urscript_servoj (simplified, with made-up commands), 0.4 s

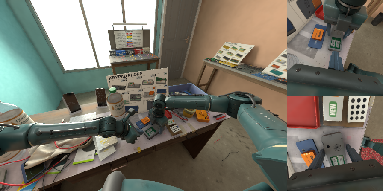R joints 74 43 -93 101 76 -78 -53, 447 -186 22, 0 0 -100, -93 -37 0, 68. L joints 77 26 -102 110 54 -38 28, 408 -79 73, 22 -64 -73, -94 -34 1, 0. Torso joints 327. Base. Head -14 36. Camera 114 -21 531, 78 -20 -59, -24 -97 0
right: servoj([1.2932, 0.7588, -1.6276, 1.7577, 1.3230, -1.3646, -0.9165])
right: rq_move(97)
left: servoj([1.3414, 0.4494, -1.7732, 1.9218, 0.9495, -0.6630, 0.4838])
left: rq_move(255)
set_torso([0.327])
set_base([0.000, 0.000, 0.0000])
set_head([-0.2457, 0.6282])

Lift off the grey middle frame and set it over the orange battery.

right: servoj([1.2902, 0.7579, -1.6285, 1.7553, 1.3207, -1.3615, -0.9173])
left: servoj([1.3393, 0.4409, -1.7728, 1.9122, 0.9500, -0.6620, 0.4827])
